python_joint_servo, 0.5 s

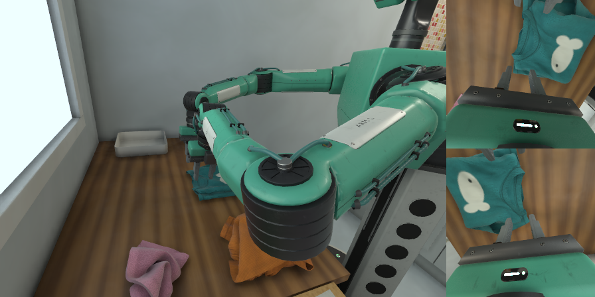R joints 84 -2 -97 64 94 -75 -63, 622 141 860, -6 14 -99, 79 61 4, 38. L joints 66 54 -76 114 72 -82 7, 544 238 863, 13 -10 -99, -78 -62 -4, 38. Torso joints 610. Base. Camera 326 786 1227, 26 -88 -41, -95 -31 8
right.servo_j([1.462, -0.029, -1.688, 1.124, 1.635, -1.310, -1.092])
right.gripper.move(0.038)
left.servo_j([1.151, 0.940, -1.324, 1.988, 1.249, -1.427, 0.116])
left.gripper.move(0.038)
torso.move(0.610)
base.move(0.000, 0.000, 0.000)

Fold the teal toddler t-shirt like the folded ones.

right.servo_j([1.426, -0.014, -1.725, 1.155, 1.629, -1.301, -1.074])
right.gripper.move(0.041)
left.servo_j([1.107, 0.928, -1.359, 1.980, 1.235, -1.367, 0.124])
left.gripper.move(0.041)
